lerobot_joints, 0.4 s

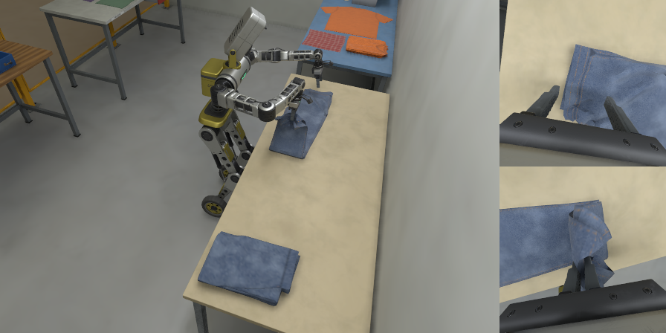R joints 95 20 -87 94 -88 101 74, 436 -65 998, 2 -14 -99, -1 -99 14, 8. L joints 48 59 -30 66 -116 87 -8, 512 524 904, 24 0 -97, -2 -100 0, 84. Torso joints 405. Base. Camera 630 -1663 2205, -18 67 -72, 95 30 4
{"right_j1.pos": 94.8, "right_j2.pos": 20.4, "right_j3.pos": -87.4, "right_j4.pos": 94.3, "right_j5.pos": -88.4, "right_j6.pos": 101.3, "right_j7.pos": 74.4, "right_grip.pos": 8, "left_j1.pos": 47.9, "left_j2.pos": 59.2, "left_j3.pos": -30.1, "left_j4.pos": 65.7, "left_j5.pos": -115.9, "left_j6.pos": 86.8, "left_j7.pos": -7.8, "left_grip.pos": 76, "t1.pos": 404.8, "forward.pos": 0.0, "left.pos": 0.0, "turn_left.pos": 0.0}

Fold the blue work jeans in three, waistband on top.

{"right_j1.pos": 92.9, "right_j2.pos": 9.4, "right_j3.pos": -90.0, "right_j4.pos": 86.4, "right_j5.pos": -91.1, "right_j6.pos": 99.9, "right_j7.pos": 77.4, "right_grip.pos": 4, "left_j1.pos": 47.9, "left_j2.pos": 59.2, "left_j3.pos": -30.0, "left_j4.pos": 65.6, "left_j5.pos": -115.9, "left_j6.pos": 86.8, "left_j7.pos": -7.9, "left_grip.pos": 76, "t1.pos": 404.9, "forward.pos": -0.1, "left.pos": 0.0, "turn_left.pos": 0.0}
